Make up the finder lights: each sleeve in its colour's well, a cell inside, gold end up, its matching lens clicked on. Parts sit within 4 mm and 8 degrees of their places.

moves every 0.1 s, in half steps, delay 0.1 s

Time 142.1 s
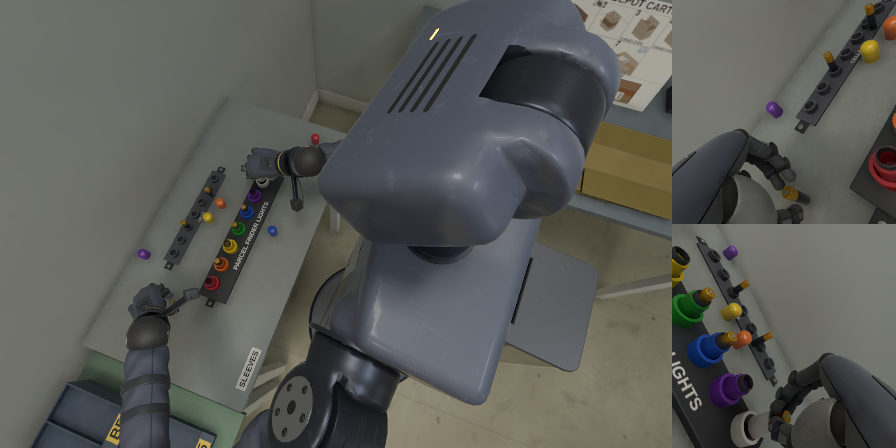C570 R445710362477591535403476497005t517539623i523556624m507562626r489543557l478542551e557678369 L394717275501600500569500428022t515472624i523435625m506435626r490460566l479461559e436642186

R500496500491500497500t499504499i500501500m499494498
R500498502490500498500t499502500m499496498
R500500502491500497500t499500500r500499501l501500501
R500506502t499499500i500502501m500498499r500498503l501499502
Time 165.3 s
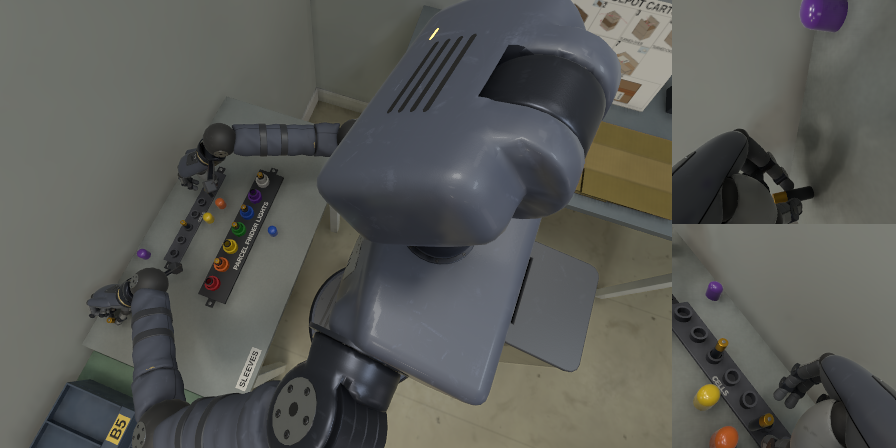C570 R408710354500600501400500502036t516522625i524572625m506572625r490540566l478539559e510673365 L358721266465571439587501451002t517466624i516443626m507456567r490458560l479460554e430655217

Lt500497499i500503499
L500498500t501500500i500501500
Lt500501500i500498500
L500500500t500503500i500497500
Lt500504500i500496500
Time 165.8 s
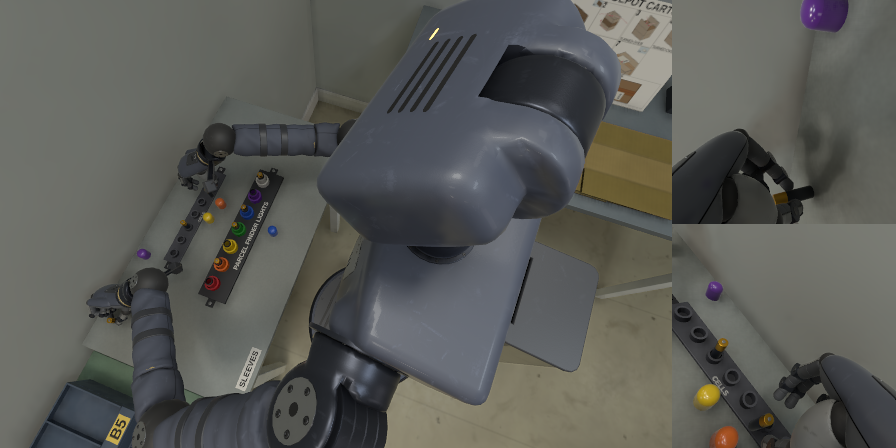C570 R408710354500600501400500502036t516522625i524572625m506572625r490540566l478539559e510673365 L358721266465571439587501451004t517468625i516441626m507456567r490458560l479460554e430655217

L500498500t499507500i499491500m500500502r500501502l500500501
L500488500i499491499r500502503l500500502
L500474500i499494499m500500502r500501505
L500458498502502498500t499501500m500500502l500500502
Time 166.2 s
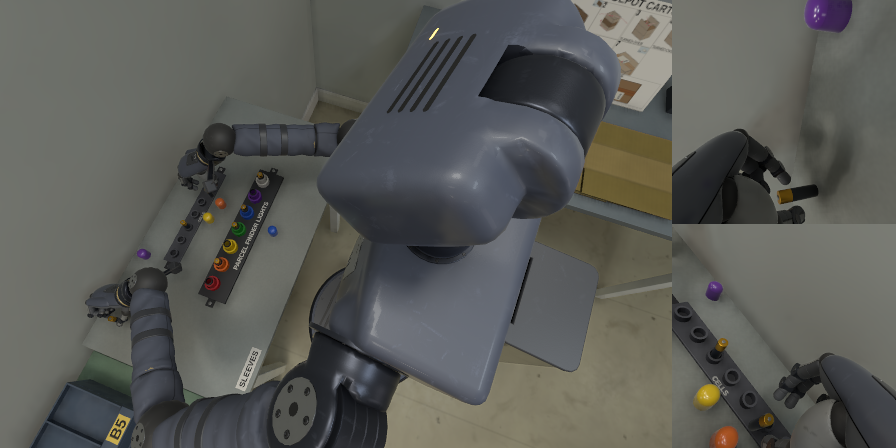C570 R408710354500600501400500502036t516522625i524572625m506572625r490540566l478539559e510673365 L358718267465571439587501451015t516474625i515432625m507456569r490460563l478460556e430655216

L501450496507502495500m500500502r500500502
L503458493516504487500m500500502r500500502l500500502
L505470491524508482500m500500502e494470450
L503476491527508480500i500501500m500500502
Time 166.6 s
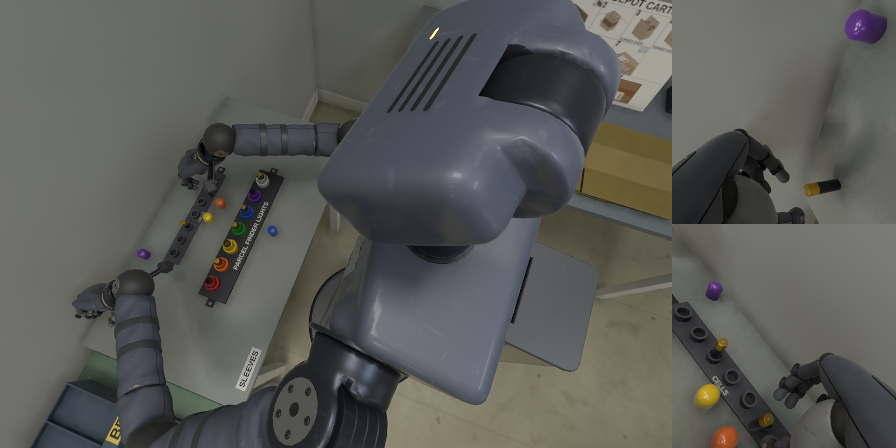C570 R408710354500600501400500502036t516522625i524572625m506572625r490540566l478539559e510673365 L359710266469580449585500448016t515475625i515431625m507456571r490460566l478460558e428649207

L503480491527508478500m500500502l501501501
L505482491527508478500m500500502
L505482491529510479500
L505484491529510479500
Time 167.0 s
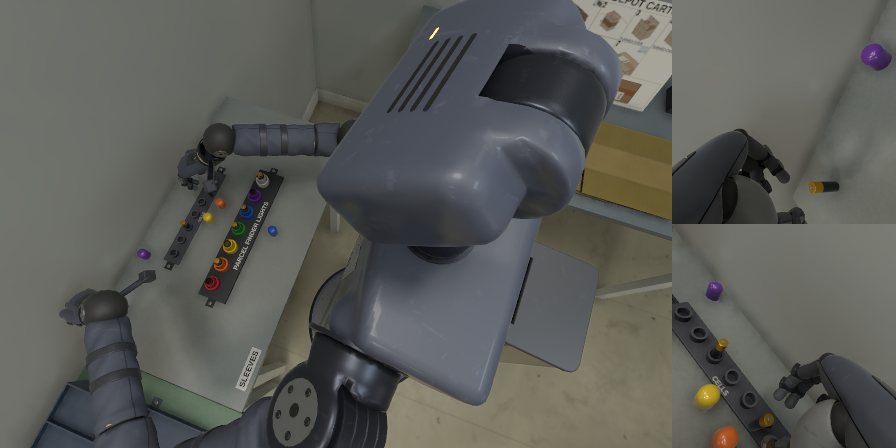C570 R408710354500600501400500502036t516522625i524572625m506572625r490540566l478539559e510673365 L360706265480593469581498442015t515475625i515432625m507457574r490460566l479461559e429644197

L504484489527508478500
L504482489527508478500
L504482489527508480500
L505484491526508482500
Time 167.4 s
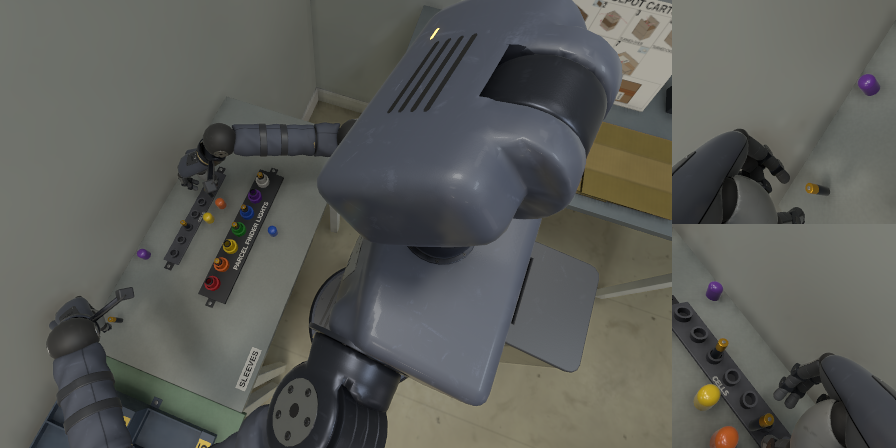C570 R408710354500600501400500502036t516522625i524572625m506572625r490540566l478539559e510673365 L361703263493599489577499437015t515475625i515432625m507457574r490460566l479461559e431639190

L507488491522506484500
L505492493513502490500
hold
hold
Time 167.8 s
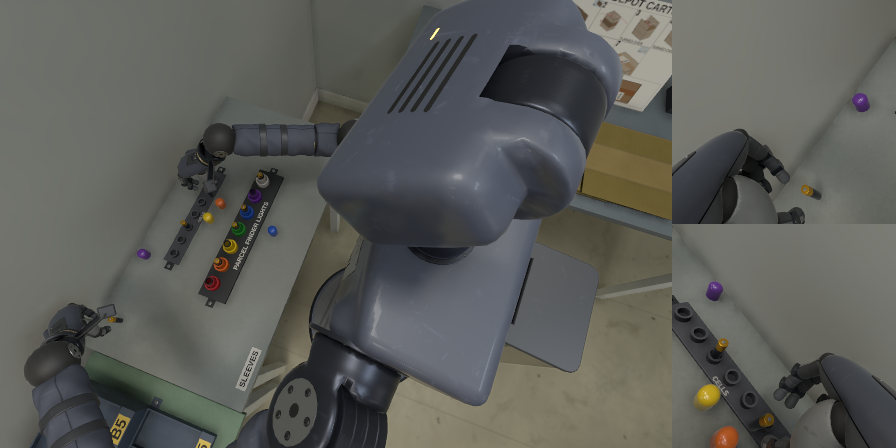C570 R408710354500600501400500502036t516522625i524572625m506572625r490540566l478539559e510673365 L363701262500600500576500435015t515475625i515432625m507457574r490460566l479461559e432638187

hold
Lt500501500i500498501m499500501
Lt500509501i500489502m499499510
Lt499522502i502480502m498488533
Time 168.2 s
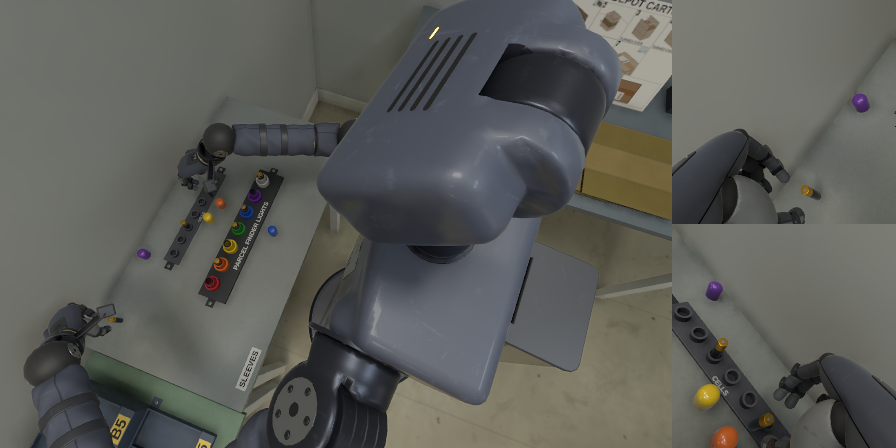C570 R408710354500600501400500502036t516522625i524572625m506572625r490540566l478539559e510673365 L363701262500600500576500435019t515477625i515428627m506457577r490460566l479461559e432638187

Lt500531499i505472499m498459547
Lt500528497i507477498m500446539
Li506483497m502452517
Li504492498m502473502
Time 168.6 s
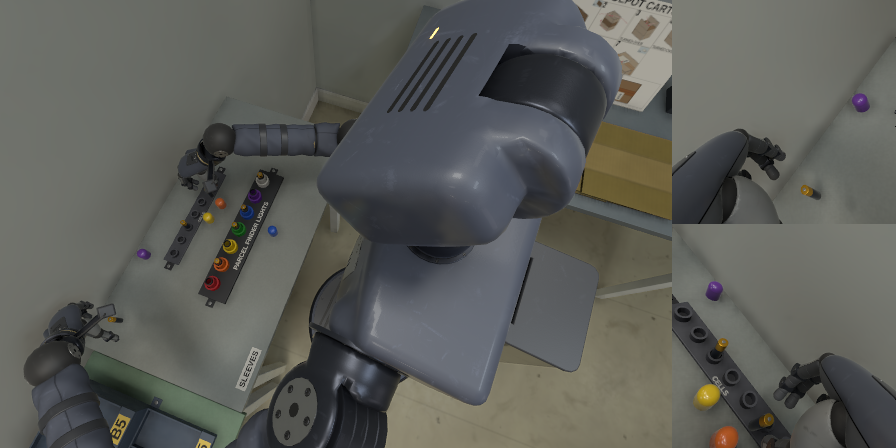C570 R408710354500600501400500502036t516522625i524572625m506572625r490540566l478539559e510673365 L363701263500600500576500435094t515510624i522397625m505405627r490460566l479461559e432638187

L500500500
hold
R500502500t499507500i500495500m500495500
R500510500 Lm500499500
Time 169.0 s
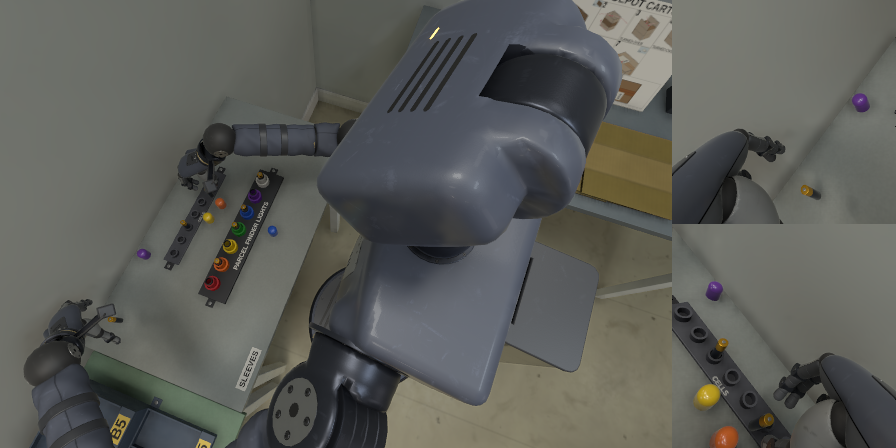C570 R408710354500600501400500502033t515523625i524571625m506571625r490540566l478539559e510673365 L363701262500600500576500435096t515512623i524394624m506394625r490460566l479461559e432638187

R500518500i500495500m500495500
R500522500t500504499m500498500
R500524500t501508498i499496499m500497499r500501498l501500499
R500518500t500499500i500499500m500499500r500501500l501500500
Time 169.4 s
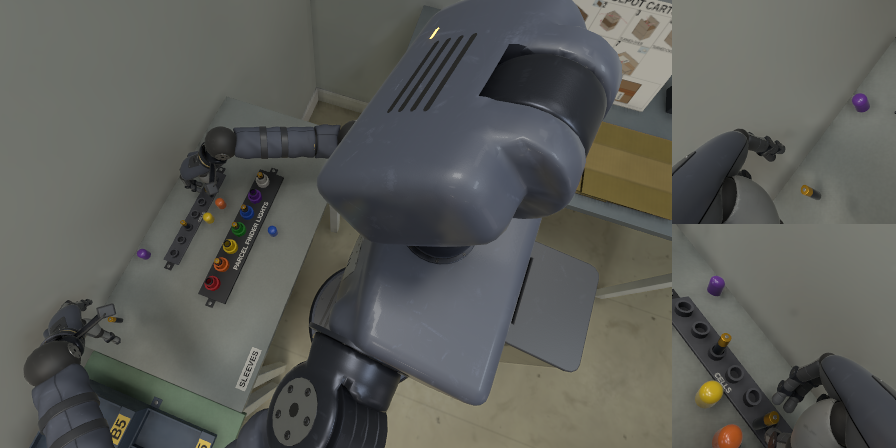C570 R407715354500600501400500502020t515531624i524566625m506566625r490540566l478539559e510673364 L363701263500600500576500435096t515512623i524394624m506394626r490460566l479461559e432638187

R500510500t500497500
R500504500r500500501
hold
R500500500
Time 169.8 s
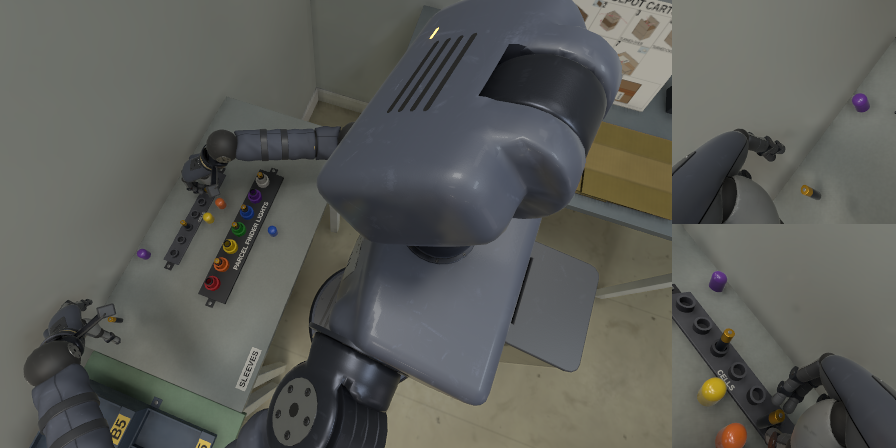C570 R407716354500600501400500502023t515528624i524566625m506566625r490541566l479539559e510674364 L363701263500600500576500435096t515512623i524394624m506394626r490460566l479461559e432638187

hold
Rt500504500i500495500m500495500 Lt500493501i500507501m500507500
R500502500 L500500500t500489501i500512501m500512500
Rt500504500i500494500m500495500 L500502500t500488501i500513501m500511500
Rt500503500i500494500m500495500 Lt500487500i500511500m500511500
Rt500503500i500494500m500495500 L498504502t500488500i500511500m500512500
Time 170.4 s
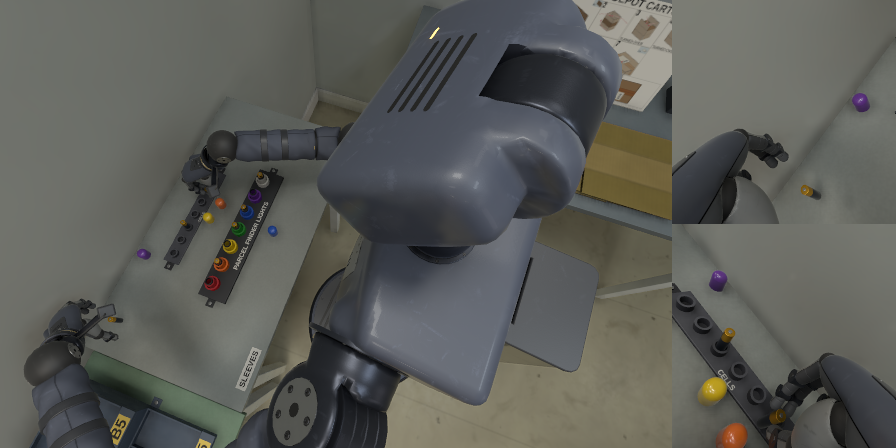C570 R407716354500600501400500502010t515533624i524558626m506558625r490541566l479539559e510674364 L362702263500600500576500435071t515496624i524411626m506409626r490460566l479461559e432638187

Rt500503501i500494500m500495500 L498504502t500487500i500510500m500512500
Rt500501501i500494500m500495500 L496504503t500487500i500511500m500512500
Rt500502499i499498499m500499499 L496506501t500489500i500511500m500512500
Rt501509497i498497498m500497498r500500498l500500499 L496508501t500491500i500512500m500512500
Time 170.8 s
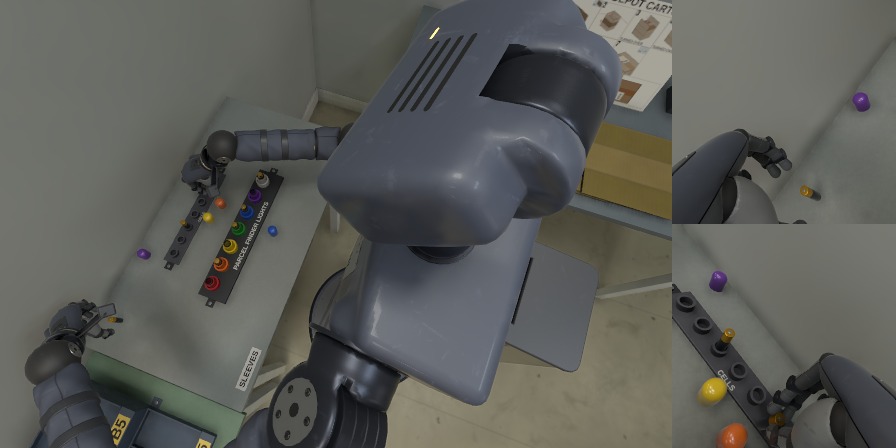C570 R407716354500600501400500502007t515532625i524554626m506555626r490541566l479539559e510674364 L362703263500600500576500435044t515483624i524423626m506423626r490460566l479461559e432639188

Rt501515495i498496497m500496497r500500497l500500497 L496510503t500491500i500512500m500512500
R500498500t502515495i499494497m499494497 L494510503t500492500i500506500m500506500
R500492500t501514495i499492497m499493497r500500497l501500497 L494510503t500497500i500504500m500504500
R502480500r500500497 L494510503t500497500
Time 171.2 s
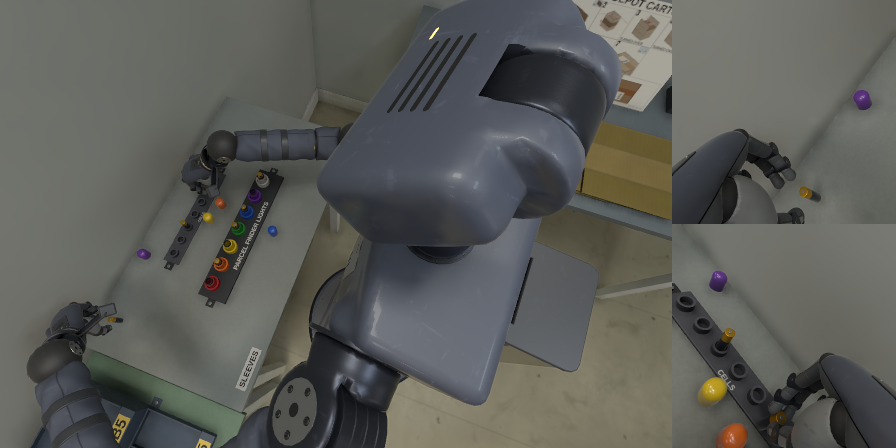C570 R407716354500600501400500502004t515536624i524554625m506556625r490540563l479540556e510674364 L361705263500600500576500435025t515474624i524433626m506433626r490460566l479461559e431640190

R506470501l501501498 L494512503500502500500t501496499i500504499m500504499r500500499
R514464500t501512496r500500497l500500498 L494514501t500498500i500501500m500501500r501500500
R530460497 L494512503r501500500
R548462495r500501497l500500498 L494510503r500500501
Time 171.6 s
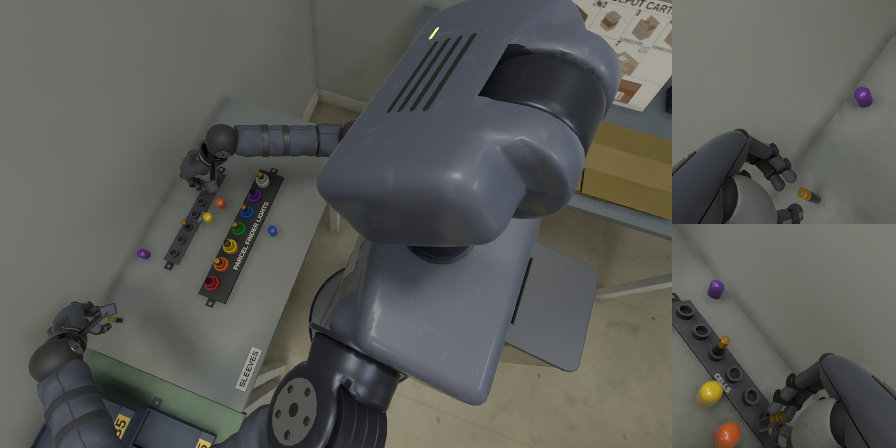C570 R411708353500600501400500502004t515536624i525554625m506555625r490540559l479540554e513674366 L359708264500600500575499434021t515471624i524435626m506435626r491460566l479461559e431641192

R560466495 L496508503r499500500
R566470494 L496508503
R568474494r500501498l500501499 L496510503
R568480494 L498508500
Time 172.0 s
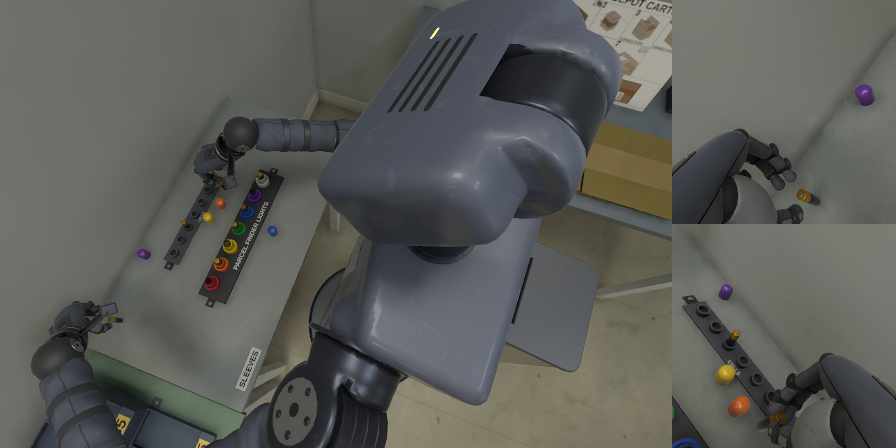C570 R424702353500600501400500502004t515536624i525554625m506555625r490541557l479540552e523676370 L358710264500600500575500434021t515472625i524435626m506435626r490460566l479461559e430642193

R566484494498500498500 L498506500
R560490495r499501499l500501499 L498504500
R550500496 L500504500
R534508497 L500502500
